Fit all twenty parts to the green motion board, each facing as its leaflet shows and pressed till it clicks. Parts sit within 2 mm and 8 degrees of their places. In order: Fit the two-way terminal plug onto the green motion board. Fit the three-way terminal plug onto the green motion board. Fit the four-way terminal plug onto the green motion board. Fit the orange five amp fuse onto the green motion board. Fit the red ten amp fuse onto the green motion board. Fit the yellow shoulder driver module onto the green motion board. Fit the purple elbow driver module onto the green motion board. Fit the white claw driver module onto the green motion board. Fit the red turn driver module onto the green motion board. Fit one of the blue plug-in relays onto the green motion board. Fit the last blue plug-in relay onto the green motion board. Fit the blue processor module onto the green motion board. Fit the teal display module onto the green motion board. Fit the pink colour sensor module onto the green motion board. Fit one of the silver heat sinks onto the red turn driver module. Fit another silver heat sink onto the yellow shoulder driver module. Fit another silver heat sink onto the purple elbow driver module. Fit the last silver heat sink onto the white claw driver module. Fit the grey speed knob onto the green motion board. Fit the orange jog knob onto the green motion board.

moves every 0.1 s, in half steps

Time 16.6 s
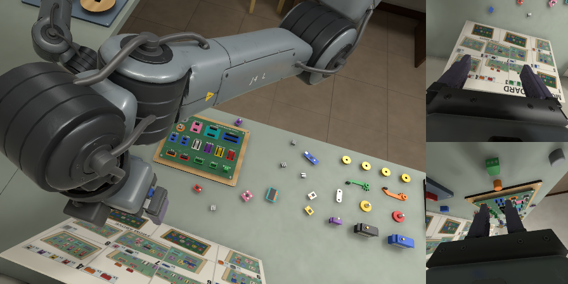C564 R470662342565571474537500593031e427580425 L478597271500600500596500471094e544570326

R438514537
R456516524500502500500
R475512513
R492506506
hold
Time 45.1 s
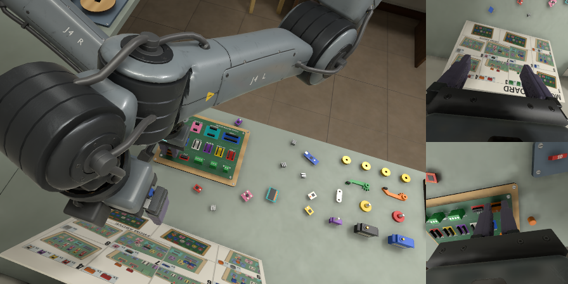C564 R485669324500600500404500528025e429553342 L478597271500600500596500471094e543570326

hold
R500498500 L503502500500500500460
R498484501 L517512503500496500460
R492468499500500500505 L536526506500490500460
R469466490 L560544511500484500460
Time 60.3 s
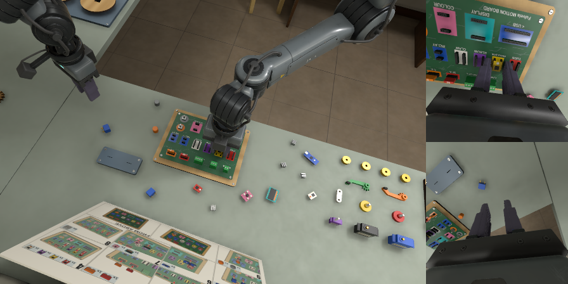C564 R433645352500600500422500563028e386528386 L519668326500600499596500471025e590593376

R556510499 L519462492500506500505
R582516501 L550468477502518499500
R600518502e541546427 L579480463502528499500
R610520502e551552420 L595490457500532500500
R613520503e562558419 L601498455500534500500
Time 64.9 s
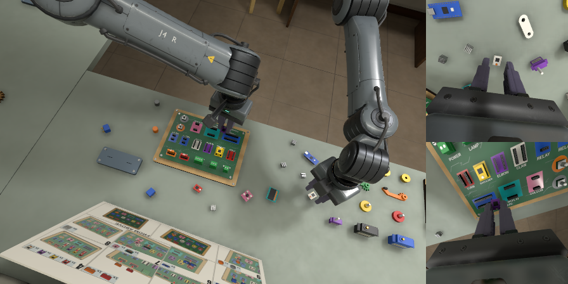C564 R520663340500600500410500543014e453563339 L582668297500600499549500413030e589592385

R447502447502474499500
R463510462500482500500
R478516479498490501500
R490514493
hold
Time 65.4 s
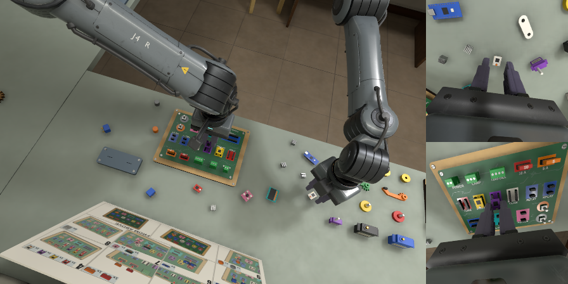C564 R511665331500600500404500529014e447558337 L582668297500600499549500413030e589592385

R500500500500500500500
hold
hold
R500504500
R500510500
R501512502500498500500
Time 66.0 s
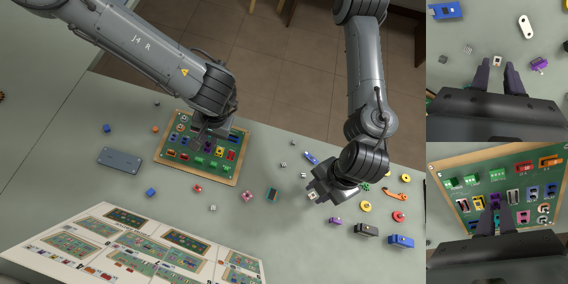C564 R511667331500600500404500529014e447559337 L582668297500600499549500413030e589592385

R501510502
R500508500
R498510501
R498510501
R498512501
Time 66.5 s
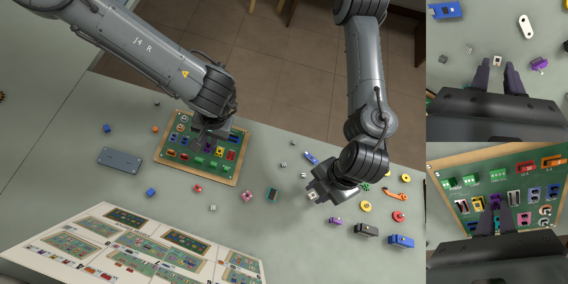C564 R511668331500600500404500528014e448560338 L582668297500600499549500413030e589591385

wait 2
R500512503
R500516503
R500518503
R498516501
hold
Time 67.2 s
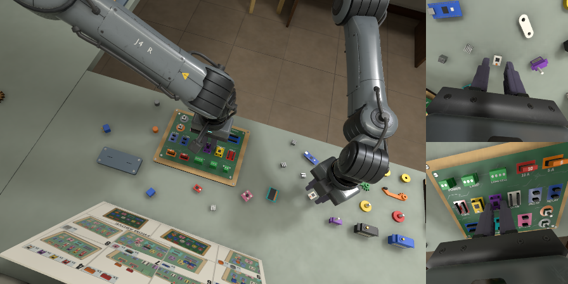C564 R511669331500600500404500528014e448560338 L582668297500600499549500413030e589591385

hold
R500508500e503498498
R500500500e502494496
hold
hold
hold
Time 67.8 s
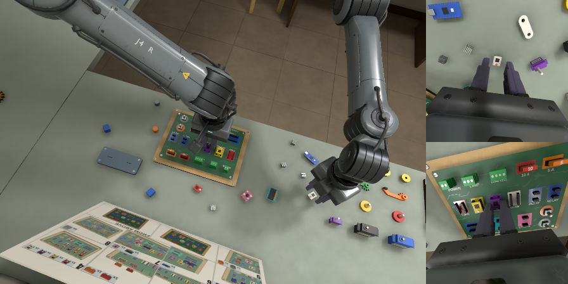C564 R511669331500600500404500528014e449559337 L582668297500600499549500413030e589591384

L500510500
L503520500
L503520500
L500518500
L499514498
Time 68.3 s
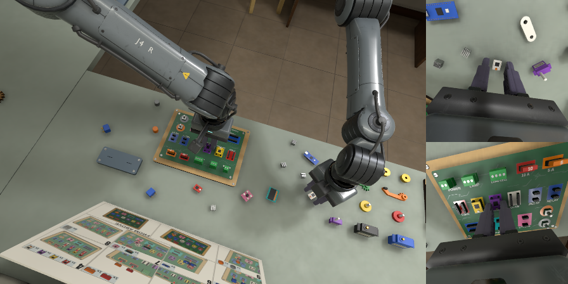C564 R511669331500600500404500528014e449559337 L583672297500600500549500413030e591591383

R500500500500500500510 L500508500502500499470
L500504500
hold
hold
hold
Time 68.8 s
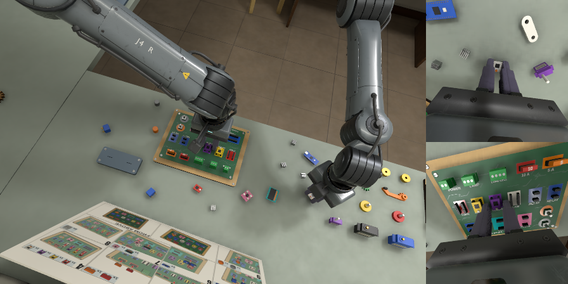C564 R511669331500600500404500528024e449559337 L583673297500600500549500413015e591592382

hold
R500496500 L498498501500502500500
R498480497499504498500 L491482504500510500500
R491464491497512495509 L477466509500520500500
R476462480493534490500 L452464519500538500500
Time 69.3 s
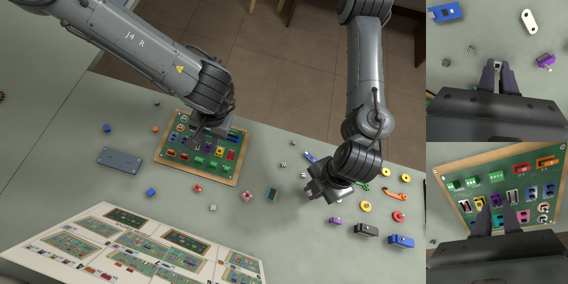C564 R510664329503600498406503535024e445558337 L579668299500600500538500408015e591591384

R464468467490556483500 L431466530500558500500
R456480460488568477500 L418472537500570500500
R454488457489572471500 L412478538501574502500
R453494455493572466500e410500567 L410482540501576502500
R450498454496572464500e424500569 L409484538501576502500
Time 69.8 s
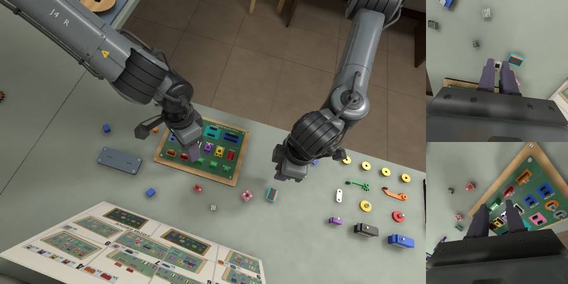C564 R498659318522596481452527584033e421557350 L555661309500600499470500404015e597590386

R452502453498572462500e436506573 L411488537500576500500
R453504455501570460500e450508570 L411490537500576500500
R453506455505568455500e462510567 L411494537503576500500
R452508453506566454500e473512561 L408496536503576500500
R453510455510562451500e483516552 L408498536501576502500
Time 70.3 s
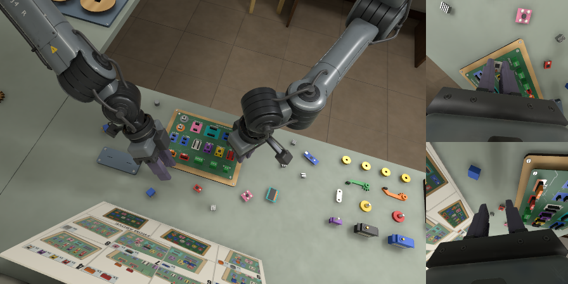C564 R484661305541584464525527593033e408559368 L530659319500600500414500450015e596592376

R457512457511558450500 L412500538500576500500
R462514464511550457500 L412502538500576500500
R466514470510540463500 L412506536501572502500
R477516477509528471500 L423512530501564502500
R485516486506518481500 L438518527501552502500
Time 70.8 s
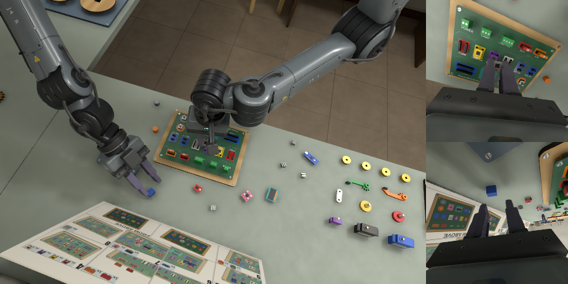C564 R475665296552572454564502577033e409564376 L507661329500600500401500515015e586593361

R494508492 L460522519500536500500
R499504498500502497500 L477524509500520500500
L490516503501508502500
hold
hold
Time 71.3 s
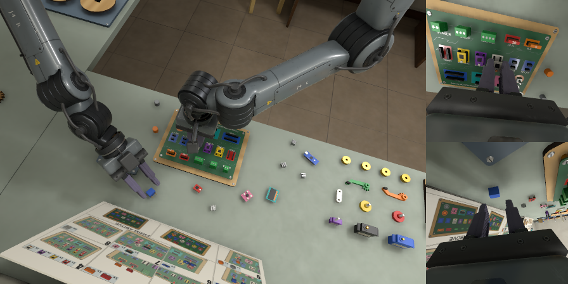C564 R475666296553571453566500575033e410565377 L502665331500600500404500528015e582592354

L501500502
hold
hold
hold
R502498499
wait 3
L501506502
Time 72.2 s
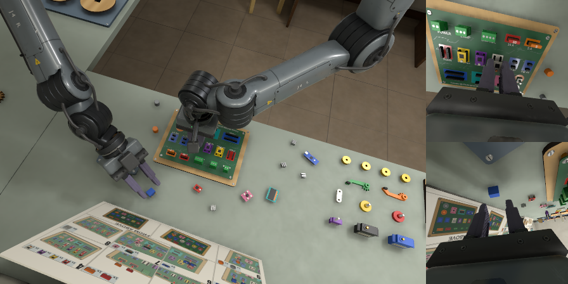C564 R475665295553571453566500575033e410565377 L503665331500600500404500528015e582592354

L501512502497500500500
L501510502
L500508500
L500508500
L503510500
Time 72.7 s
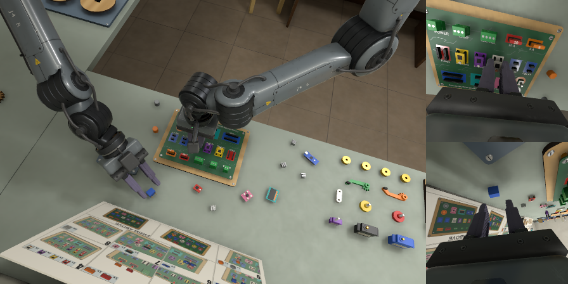C564 R475665295553571453566500575033e410565377 L503668331500600499404500528015e583592352

L503512500
L503512500
hold
hold
L503512500
